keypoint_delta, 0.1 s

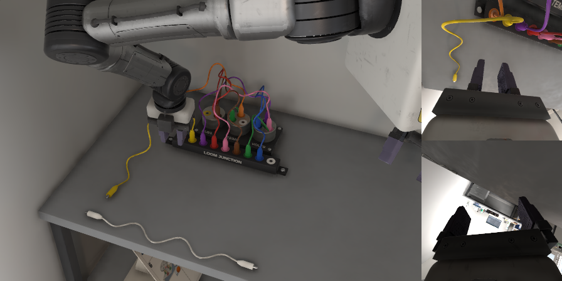R 398 844 863, -48 71 -52, 85 53 -7, 94. L -88 884 1013, 2 99 11, 96 1 -26, 29. Base. Camera 1827, 0 66 75, 100 0 0

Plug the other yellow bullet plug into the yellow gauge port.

R500500500 L472491499488499441481499449 B500500500
